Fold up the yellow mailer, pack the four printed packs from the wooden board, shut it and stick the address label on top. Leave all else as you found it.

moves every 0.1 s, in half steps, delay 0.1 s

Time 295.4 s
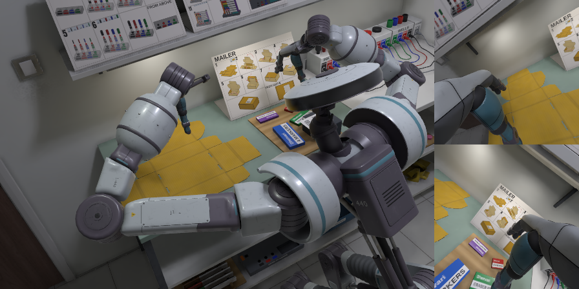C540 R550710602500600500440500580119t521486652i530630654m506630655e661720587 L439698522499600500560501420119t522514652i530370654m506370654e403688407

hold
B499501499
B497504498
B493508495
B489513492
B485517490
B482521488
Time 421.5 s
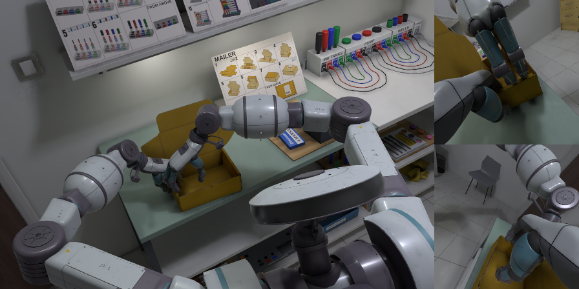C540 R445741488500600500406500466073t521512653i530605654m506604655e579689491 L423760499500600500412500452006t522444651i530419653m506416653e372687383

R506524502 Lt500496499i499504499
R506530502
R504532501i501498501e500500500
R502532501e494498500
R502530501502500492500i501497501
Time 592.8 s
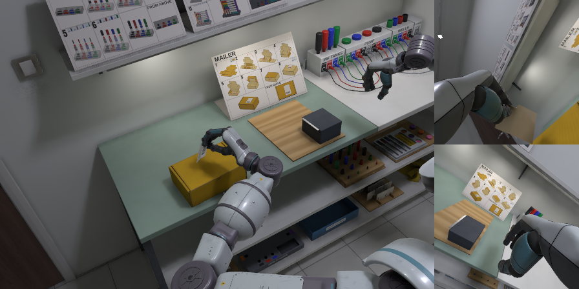C540 R625713564496600508457491590040t522528653i530589654m506589654e739691490 L466717511416537539518588457000t521449652i529435654m506436653e462726375

hold
hold
L498502499499504502500
L497504496499512506500
L496508495498520512500
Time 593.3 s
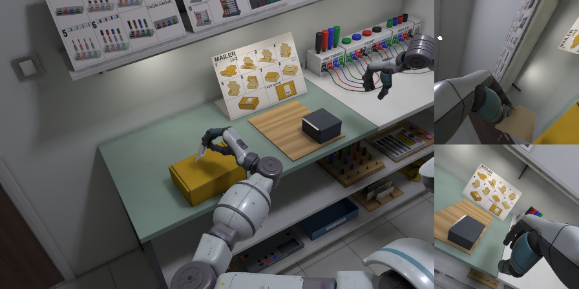C540 R625713565496600508457491590040t522528653i530589654m506589654e740691490 L465717511416536541517588456000t521449652i529435654m506436653e461725375

L494510495498528517500
L492512494496534521500
L492512494496538521500e482474423
L492514494496538521500
L492512494496538521500
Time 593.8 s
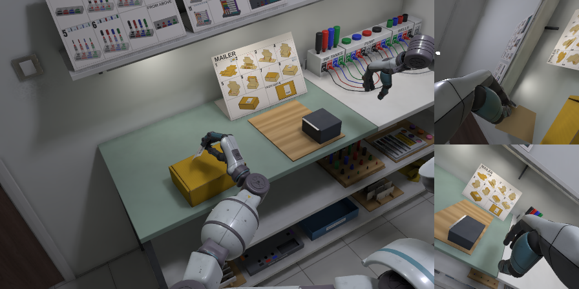C540 R625713564496600508457491590040t522528653i530589654m506589654e740692490 L464719511424525561491587452000t521449652i529435654m506436653e458722360

L492512494494538520500
L492512494494534520500
L493510496497528514500
L495508497497520510500
hold
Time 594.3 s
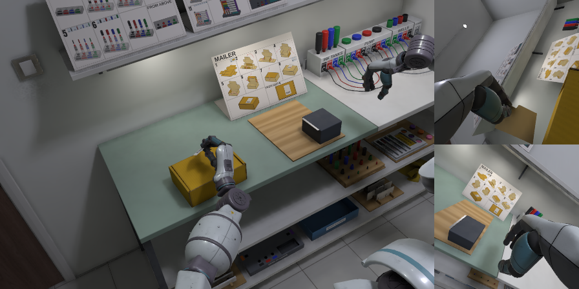C540 R625713564496600508457491590040t522528653i530589654m506589654e740692490 L463722510440517578465582455000t521449652i529435654m506436653e456719346

hold
hold
hold
L499506502
L501512503
L501522503497500496500e500500504
